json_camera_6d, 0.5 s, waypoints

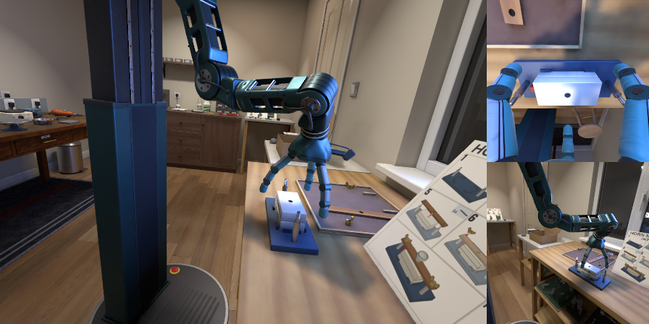R 134 79 566, -19 94 28, -52 14 -84, 148, tips 0 -85 152, 73 42 152, -73 42 152. Base. Camera 309, 9 -95 -29
{"arm": {"position": [0.134, 0.079, 0.566], "rotation": [0.831, 0.304, -0.465, -0.522, 0.142, -0.841], "gripper": 0.148, "thumb": [0.000, -0.085, 0.152], "index": [0.073, 0.042, 0.152], "middle": [-0.073, 0.042, 0.152]}, "base": [0.000, 0.000, 0.000]}

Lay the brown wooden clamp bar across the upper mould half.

{"arm": {"position": [0.152, 0.075, 0.563], "rotation": [0.936, 0.152, -0.317, -0.343, 0.190, -0.920], "gripper": 0.118, "thumb": [0.000, -0.069, 0.153], "index": [0.056, 0.032, 0.153], "middle": [-0.057, 0.032, 0.152]}, "base": [0.000, 0.000, 0.000]}
